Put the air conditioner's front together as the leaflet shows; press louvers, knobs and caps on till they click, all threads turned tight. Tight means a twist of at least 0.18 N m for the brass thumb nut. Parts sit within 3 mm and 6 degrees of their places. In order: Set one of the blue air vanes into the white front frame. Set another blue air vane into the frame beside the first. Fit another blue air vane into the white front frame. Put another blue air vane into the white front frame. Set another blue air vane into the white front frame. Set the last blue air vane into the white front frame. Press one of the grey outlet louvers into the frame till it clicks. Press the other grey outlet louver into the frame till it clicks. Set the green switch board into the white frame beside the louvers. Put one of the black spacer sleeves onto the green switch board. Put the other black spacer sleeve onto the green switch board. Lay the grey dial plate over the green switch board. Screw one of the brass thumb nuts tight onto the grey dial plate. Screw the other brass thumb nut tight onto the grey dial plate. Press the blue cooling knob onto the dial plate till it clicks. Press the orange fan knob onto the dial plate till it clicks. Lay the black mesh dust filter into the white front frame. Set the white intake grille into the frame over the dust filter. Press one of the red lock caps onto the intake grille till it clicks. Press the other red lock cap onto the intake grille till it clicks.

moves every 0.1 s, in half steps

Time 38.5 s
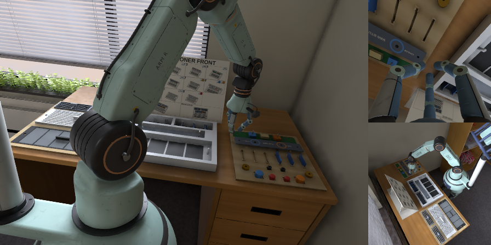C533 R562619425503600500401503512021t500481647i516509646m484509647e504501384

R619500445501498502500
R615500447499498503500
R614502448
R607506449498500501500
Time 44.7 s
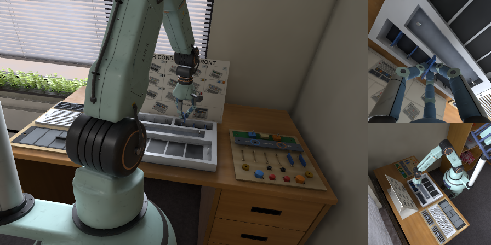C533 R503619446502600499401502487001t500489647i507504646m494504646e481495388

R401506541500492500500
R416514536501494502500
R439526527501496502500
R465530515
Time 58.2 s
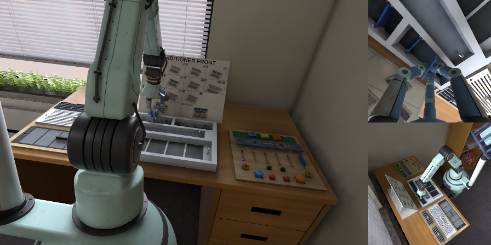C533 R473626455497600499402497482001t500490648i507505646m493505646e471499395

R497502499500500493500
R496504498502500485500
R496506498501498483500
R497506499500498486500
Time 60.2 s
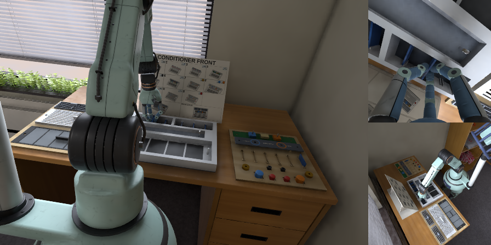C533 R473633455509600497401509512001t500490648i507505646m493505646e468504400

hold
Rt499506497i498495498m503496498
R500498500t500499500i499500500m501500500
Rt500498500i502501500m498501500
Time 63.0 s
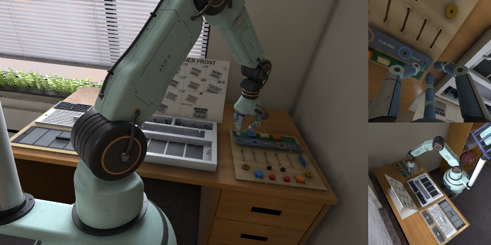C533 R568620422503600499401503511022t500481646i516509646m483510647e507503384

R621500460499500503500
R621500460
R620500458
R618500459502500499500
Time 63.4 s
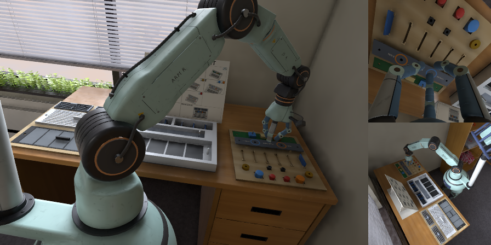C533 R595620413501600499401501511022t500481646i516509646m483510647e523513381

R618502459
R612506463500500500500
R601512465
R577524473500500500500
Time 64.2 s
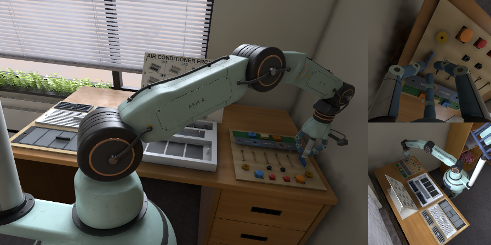C533 R623628404500600499401500511022t500481646i516509646m483510647e545540375

hold
hold
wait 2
R500508500
R501518502501500502500
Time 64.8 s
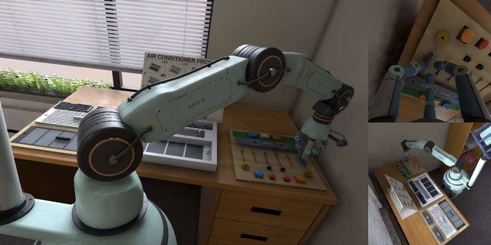C533 R623629404500600500401500511022t500481646i516509646m483510647e545540375

R502530503501498502500
R503534505
R502526503503500501500
R501518502
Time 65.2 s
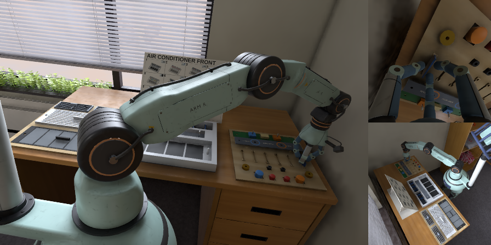C533 R624635405499600501401499510022t500481646i516509646m483510647e546545376

R502508499500500500500
hold
hold
Rt500504500i496498500m505497500
hold
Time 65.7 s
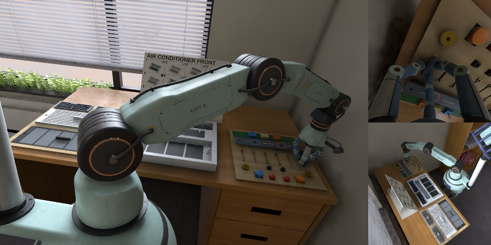C533 R624636405499600501401499510021t500481646i516509646m484509647e547546376

Rt500504500m505497500
Rt500504500i496498500m505497499
Rt500504500i496498500m505497499
Rt500504500i496498500m505497500
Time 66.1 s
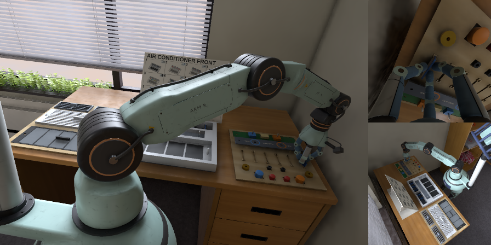C533 R624636405499600501401499510009t500487646i511506646m490506646e547546376

Rt500505500i496498500
Rt500499500i496497500m499500500
Ri496497500
Ri495496499
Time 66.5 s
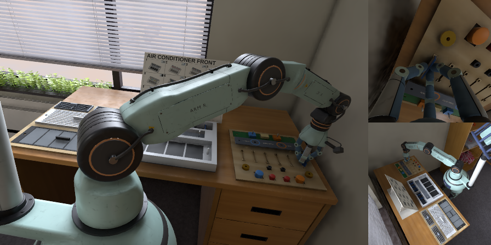C533 R624636405499600501401499510006t500486647i508505647m491505647e547546376

Rt500505499i497498498m505497498
Rt500509497i494496495m509495496
Rt500510496i492495494m511493494
Ri491494494
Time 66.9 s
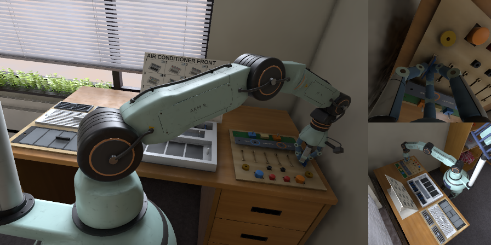C533 R624636405499600501401499510002t500488647i506504646m493505646e547546376

hold
Rt500508496m509494495
hold
R500498500
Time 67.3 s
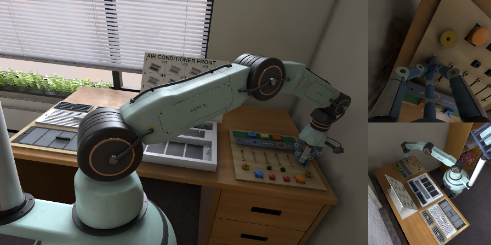C533 R624636405499600501401499510001t500489647i506504646m494504646e547546376

R498488501
R498474501
R492450503
R478430507
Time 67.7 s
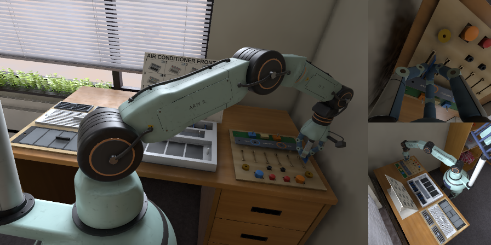C533 R622628405499600501401499510001t500489647i506504646m494504646e545542375

R442432517500496500500
R408450529502494499500
R384472537501494497500
R380492538501494497500
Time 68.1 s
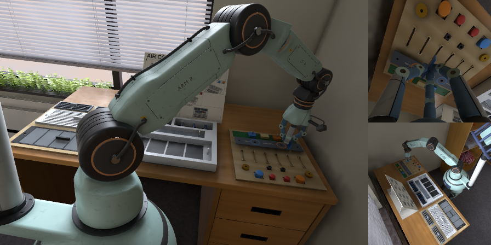C533 R602619411501600502400501506001t500489647i506504646m494504646e532521379

R375500538502494499500
R375502538500494500500
R378502539500496500500
R376502540502494499500
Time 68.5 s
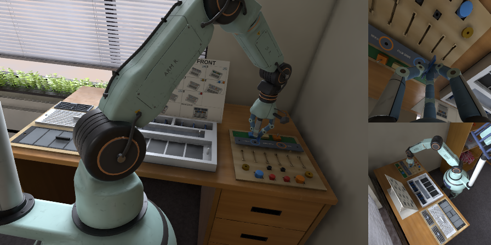C533 R575619420503600502400503502001t500489647i506504646m494504646e515506382

R377500537502494499500
R377500537500494500500
R378500539500494500500
R381500539502494499500
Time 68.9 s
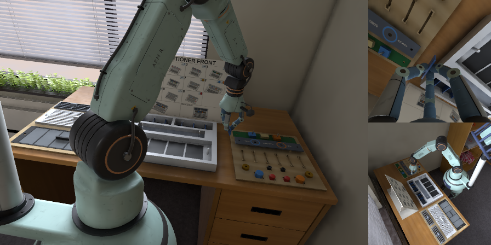C533 R548619428505600503400505498001t500489647i506504646m494504646e499498383

R376500540502494499500
R378500539503496501500
R378500539503496501500
R378500539502494499500
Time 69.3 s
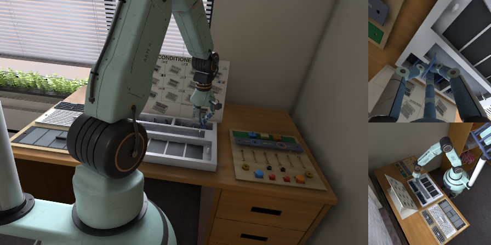C533 R522619437506600505400506494001t500489647i506504646m494504646e487493383

R378500539502494499500
R378500539502494499500
R380500538500494500500
R380500538500494500500
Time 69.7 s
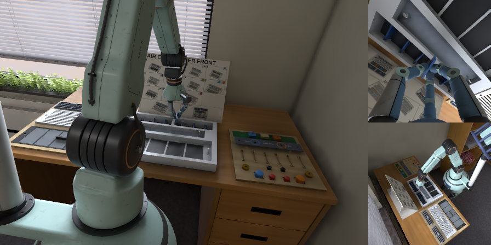C533 R495619445508600505401508490001t500489647i506504646m494504646e476492384

R379500540502494499500
R381502539503494501500
R384504537503494501500
R396508534502496499500
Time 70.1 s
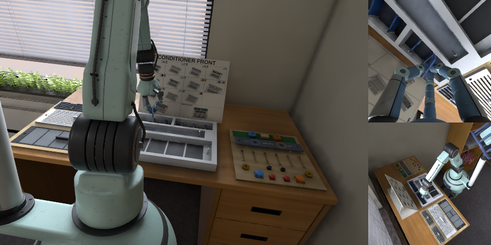C533 R469620453509599507402510485001t500489647i506504646m494504646e468494388

R422520525500496500500
R445530518
R469530510
R490522504
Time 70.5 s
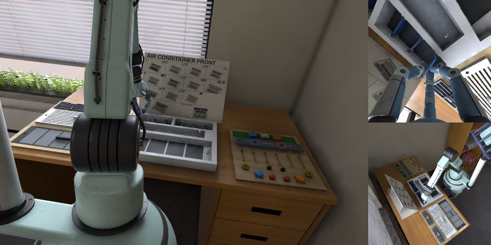C533 R459625456509599506402510484001t500489647i506504646m494504646e462498394

R498512501
R500504500
hold
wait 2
R502502499
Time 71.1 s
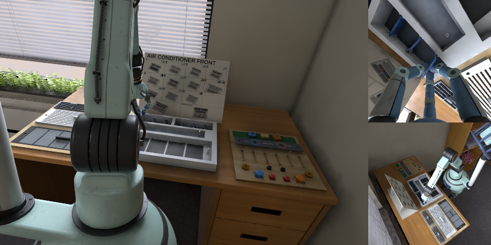C533 R459626456509599507402510484001t500489647i506504646m494504646e462499395

R503504498497498502500
R504506500495498503500
R503508501
R501508502497506499500
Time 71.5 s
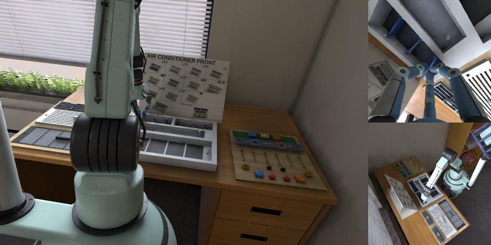C533 R459628456508600504402508484001t500489647i506504646m494504646e463499396

R500506500499518498500
R500504500500526500500
R500506500500532500500
R499506503500532500500
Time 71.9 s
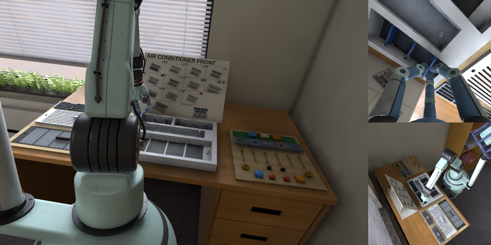C533 R459629456509600502400509504001t500489647i506504646m494504646e462501397

R499506503500524500500
R500506500500516500500
R500508500
R500510500
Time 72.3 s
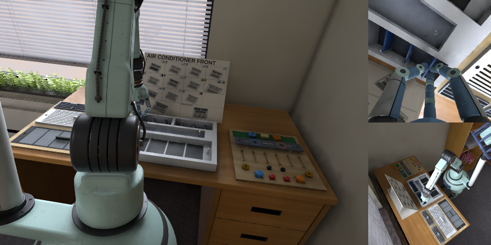C533 R459631456509600501401509514001t500489647i506504646m494504646e462502399

R500510500
R500510500
R500510500
R500508500
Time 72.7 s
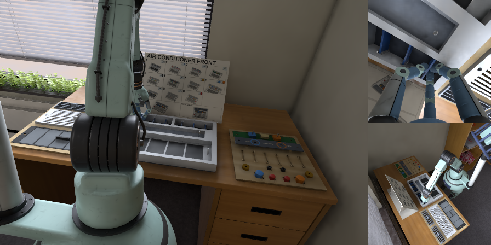C533 R459633456509600501401509514001t500489647i506504646m494504646e462503400

hold
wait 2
Rt500504498i496497497m505497497
R500498500t500500501i499500500m501500500
Rt500498500i502501500m498501500
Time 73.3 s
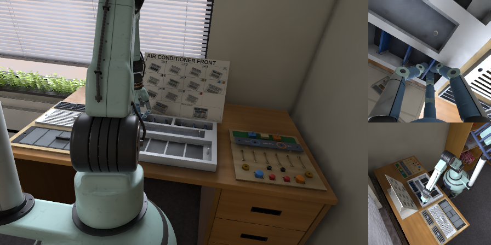C533 R459633456509600501401509514003t500488647i507505646m494505646e462503400

Rt500496500i503502500m496502500
Rt500497499
hold
Rt500501500i502501500
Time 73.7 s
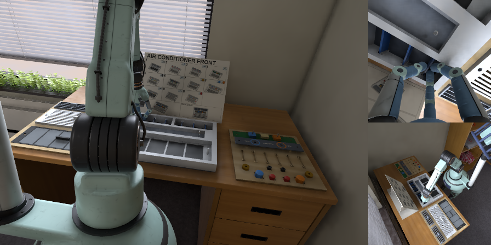C533 R459633456509600501401509514009t500484647i509506646m490507646e462503400

R500498500
R500490500t500501500
R498476501i502501500m499500500
R490456504i502500500m498500500
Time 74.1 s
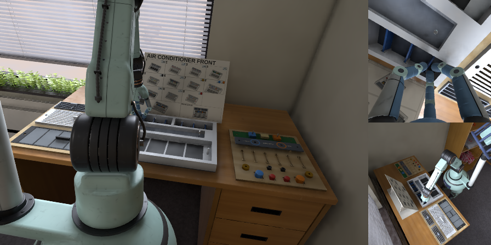C533 R459629456509600501401509514010t500486647i510507646m489507646e462502398

R476442508500504500500t500495500i506503500m494503500
R448450516501526502500t500493500i507504501m493504500
R421466524502548503500
R401486531502556503500
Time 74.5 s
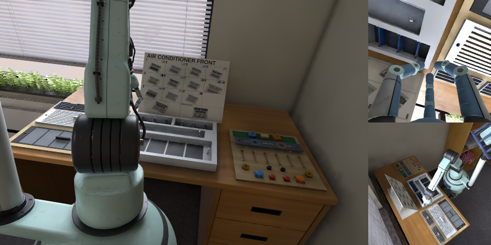C533 R446620460508600500407507537024t500479647i517510647m483510646e459500395

R388496537503560505500i502501500m498501500
R384500537503562505500i501500500
R386500536503560505500
R386500536503560505500
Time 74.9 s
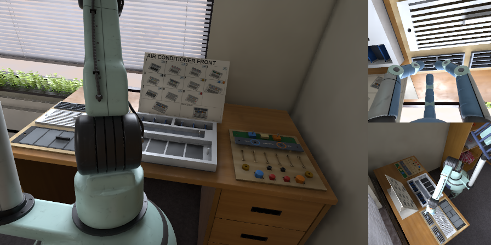C533 R421619468506600499433505574026t500479647i518511647m482511646e448507402

R386500536503560505500
R384500537503560505500
R390500536503558505500
R392500535503558505500
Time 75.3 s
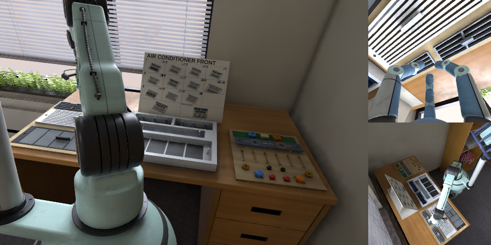C533 R396619476503600499472502596026t500479647i518511647m482511646e436519408

R394500534503558505500
R408506529503554505500
R426514525503548505500
R446524520502532503500
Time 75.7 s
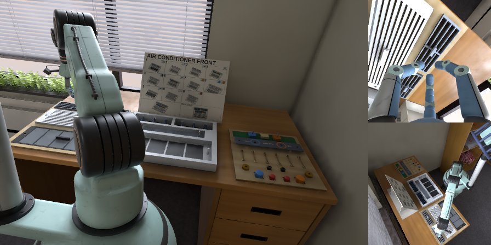C533 R377621482500600499509501600026t500479647i518511647m482511646e424535412

R461532513502514503500
R478530507
R493520504
R498510501
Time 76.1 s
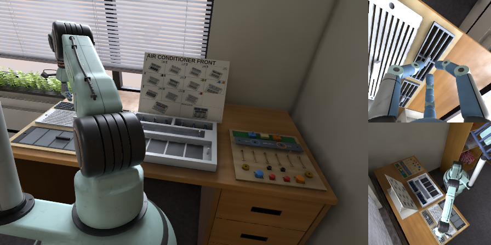C533 R373627484499600500513500599026t500479647i518511647m482511646e421543413

R500504500500500500500
hold
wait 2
R500508500
R501518497
